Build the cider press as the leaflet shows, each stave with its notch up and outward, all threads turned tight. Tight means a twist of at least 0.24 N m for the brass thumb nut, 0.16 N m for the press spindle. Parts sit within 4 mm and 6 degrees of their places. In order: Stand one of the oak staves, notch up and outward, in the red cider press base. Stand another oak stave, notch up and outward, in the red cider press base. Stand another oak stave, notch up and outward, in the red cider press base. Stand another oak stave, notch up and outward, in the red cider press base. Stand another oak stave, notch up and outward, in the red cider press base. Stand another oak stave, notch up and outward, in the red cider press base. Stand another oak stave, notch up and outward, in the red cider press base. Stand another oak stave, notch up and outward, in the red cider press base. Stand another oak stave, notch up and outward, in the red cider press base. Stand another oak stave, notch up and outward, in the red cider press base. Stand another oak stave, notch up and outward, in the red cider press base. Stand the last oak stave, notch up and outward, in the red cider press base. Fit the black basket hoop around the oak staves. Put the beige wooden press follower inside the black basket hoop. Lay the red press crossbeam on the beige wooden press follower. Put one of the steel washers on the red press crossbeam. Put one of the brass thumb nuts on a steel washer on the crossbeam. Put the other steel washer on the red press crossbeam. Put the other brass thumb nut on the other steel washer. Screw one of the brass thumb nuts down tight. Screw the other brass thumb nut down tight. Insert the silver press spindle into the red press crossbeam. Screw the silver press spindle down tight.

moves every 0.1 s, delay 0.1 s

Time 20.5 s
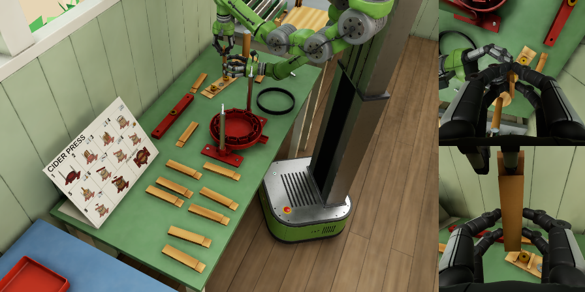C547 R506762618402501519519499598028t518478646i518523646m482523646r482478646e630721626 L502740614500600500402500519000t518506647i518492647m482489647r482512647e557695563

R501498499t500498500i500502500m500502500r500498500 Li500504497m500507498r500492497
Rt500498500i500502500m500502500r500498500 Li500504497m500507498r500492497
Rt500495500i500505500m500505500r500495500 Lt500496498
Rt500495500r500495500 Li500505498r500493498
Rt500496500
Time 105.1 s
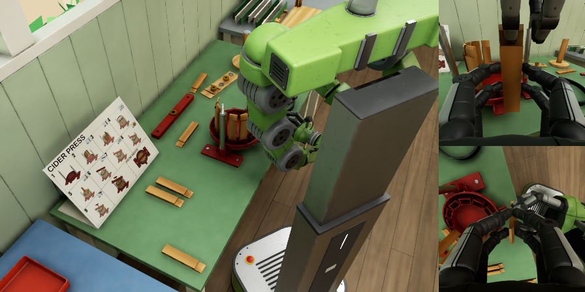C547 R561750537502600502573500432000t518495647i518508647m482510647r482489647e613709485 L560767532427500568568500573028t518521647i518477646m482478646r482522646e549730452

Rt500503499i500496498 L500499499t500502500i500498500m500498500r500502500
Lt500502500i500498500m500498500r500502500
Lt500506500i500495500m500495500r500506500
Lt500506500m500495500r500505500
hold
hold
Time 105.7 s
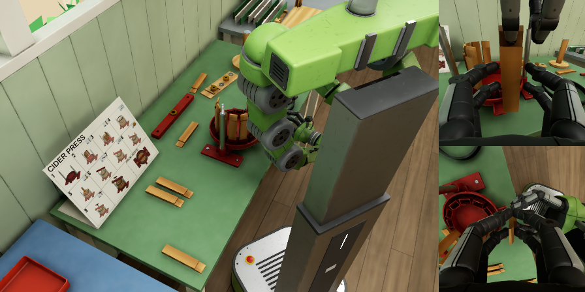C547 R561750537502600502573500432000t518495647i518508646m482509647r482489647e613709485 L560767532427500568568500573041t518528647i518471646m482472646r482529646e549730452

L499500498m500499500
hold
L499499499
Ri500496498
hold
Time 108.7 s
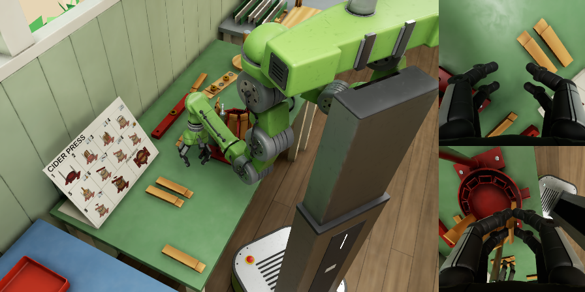C547 R534751539500600502574501433000t518495646i518508646m482509647r482489647e595710496 L471783488497598482407491465043t518529647i518471646m482471646r482529646e524733441

L456532478510460499500
L461525478509462504500
L471516483506470506500
L481509488504479506500
L490503494502489505500
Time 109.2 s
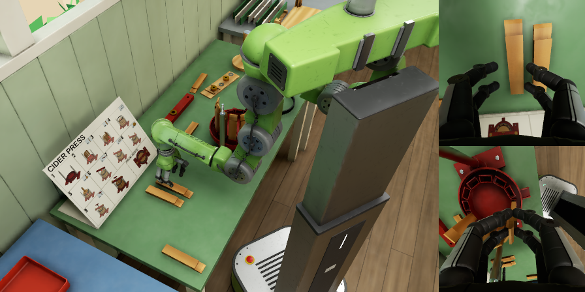C547 R534751539500600502574501433000t518495646i518508646m482509647r482489647e595710496 L451796479503600499447501415043t518529647i518471646m482471646r482529646e517734443

hold
hold
Ri500497499
hold
hold
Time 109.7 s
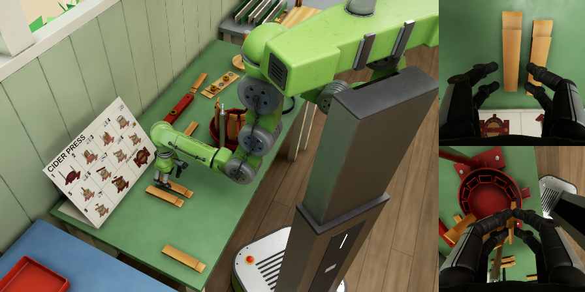C547 R534751539500600502574501433000t518495646i518508646m482509647r482489647e595710496 L449797478500600500453500412043t518529647i518471646m482471646r482529646e517734443

hold
R502499499 L502499500
hold
R502499500
hold
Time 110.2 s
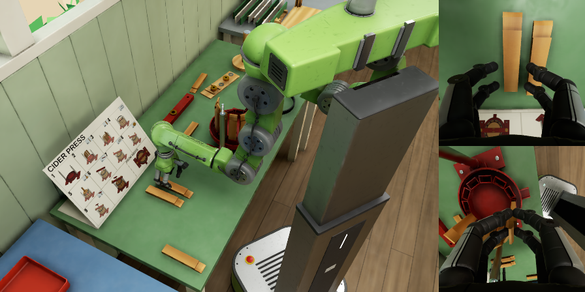C547 R534751539500600502574501433000t518495646i518508646m482509647r482489647e596710496 L449797478500600500452500412043t518529647i518471646m482471646r482529646e518734442

hold
hold
hold
hold
hold
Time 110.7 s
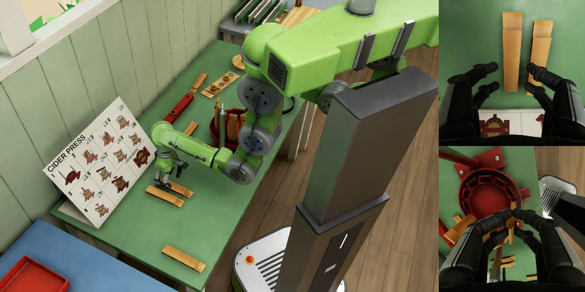C547 R535751539500600502574501433000t518495646i518508646m482509647r482489647e596710496 L449797478500600500452500412043t518529647i518471646m482471646r482529646e518734442

hold
hold
hold
R501501499 L501504500
R501502499500499500500 L502510500
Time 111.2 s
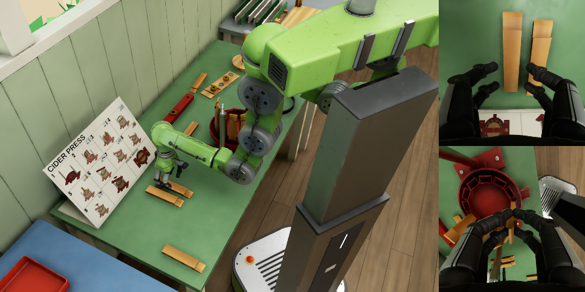C547 R535751539500600502574501433000t518495646i518508646m482509647r482489647e596710496 L449797478500600500452500412043t518529647i518471646m482471646r482529646e518734442

R501504499 L502516500
R501505499 L502520500t500497500i500503500m500502500r500498500
R501507499 L502517500t500495500i500505500m500505500r500496500
R501509499 L501511499t500495500
R501508499 L501505499t500495500i500505500m500505500r500496500
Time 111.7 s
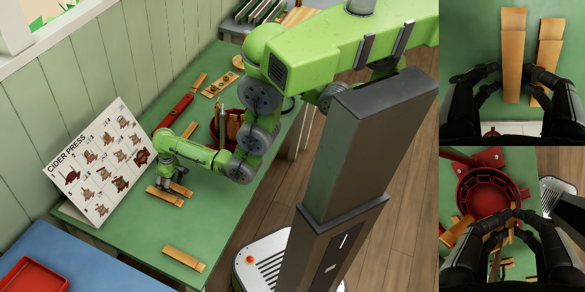C547 R534754539500600502574501433000t518495646i518508646m482509647r482489647e596711495 L450806478500600500452500412036t518526647i518474646m482474646r482527646e517734443

R502506499 Lt500495500i500505500m500504500r500496500
Lm500504500r500496500
L501500500t500499500i500501500m500501500r500499500
Lt500496498i500506498m500506498r500495499
Lt500492497i500512496m500511496r500490497
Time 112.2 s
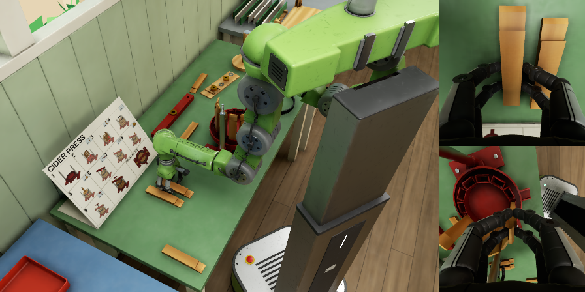C547 R535756539500600502574501433000t518495646i518508646m482509647r482489647e596713495 L450807478500600500452500412029t518522647i518477647m482477647r482523646e517734443

Ri500496499 Lt500490497i500514496m500513496r500488496
Li500513496
Ri500496498
hold
R501500500 L500497499
R501502500 L500490499500500501500
R501505500 L498482498498502503500
R501508499 L493473494493508507500
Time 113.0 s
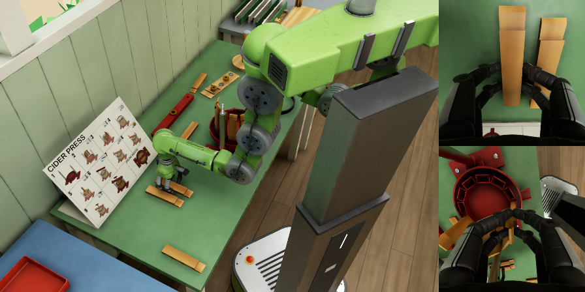C547 R535757539500600502574501433000t518495646i518508646m482509647r482489647e596713495 L449806478500600500452500412027t518521646i518478646m482479646r482522646e518734443

R502510499 L487468491488515512500
R502509499 L484471495483523518500
R501505500 L485478503479530523500
R501501500t500498499i500500499m500497498r500503498 L490484518478533525500
R501497500t500491500i500506500m500504499r500497499 L493487531480534525500
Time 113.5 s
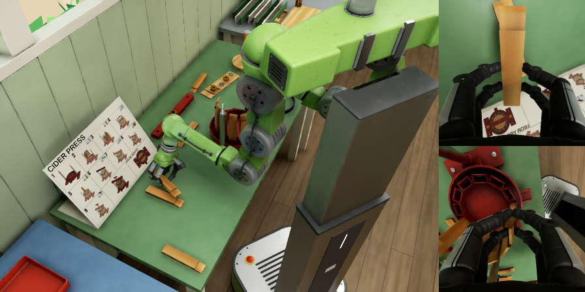C547 R535761539501600502574501433000t518495646i518508646m482509647r482489647e597715495 L442792476470594481431465436027t518521646i518478646m482479646r482522646e522734441

R501492500t500487501i500511501m500509500r500493500 L492487535481533525500
R499485499t500489501m500509500r500493500 L488485531482532526500
R493474498t500494500 L488480523482530528500
R483465496i500502500m500503500 L492476515481529529500
R470460494499500501500 L503473513478527530500
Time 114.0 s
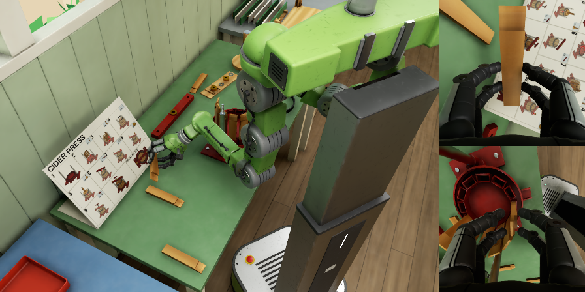C547 R533755539500600502574501433020t518482647i518518647m482518647r482482646e595712496 L434782492421559485440420500027t518521646i518478646m482479646r482522646e527735438

R459460492e466467512 L514474512476524531500e506501487
R451463488e461463510 L526475514474523530500e507499478
R447469484e459467507 L535477516472522528500
R446472480 L542478516470522526500
R447473476499501501500 L545478515469522525500
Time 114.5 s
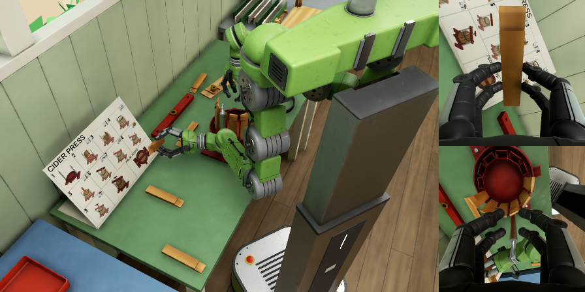C547 R510736534500600501574501433021t518481646i518518647m482519647r482481646e577695501 L443767501401508512500417556027t518521646i518478646m482479646r482522646e531734426

R449474472 L546479509467522523500
R452476468 L543480504466522520500
R456483465 L538481497465522518500
R461491465 L532483492467521515500
R471498472499501501500 L523487491475517510500
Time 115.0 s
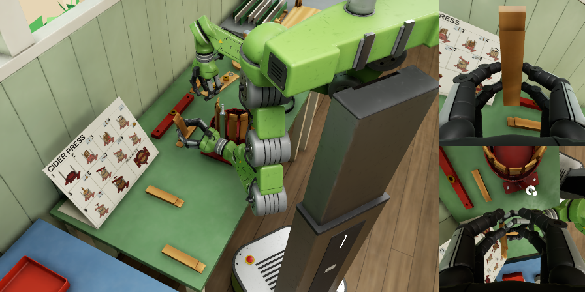C547 R483723518501600500574500433021t518481646i518518647m482519647r482481646e555682499 L465755507415492552552472580027t518521646i518478646m482479646r482522646e533728405

R482502481 L514491493484511506500
R492503492 L508495497492505503500
R499501498 L504498500497502501500
hold
hold
